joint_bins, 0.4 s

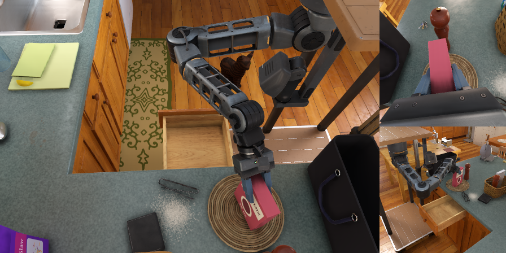R joints 6 81 -85 126 74 -57 -164, 523 474 1065, -19 67 -72, 96 28 0, 43. Torso joints 351. Camera 745 677 1765, -6 -52 -85, -100 6 3

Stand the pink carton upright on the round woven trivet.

127 128 127 128 127 127 128 226 128
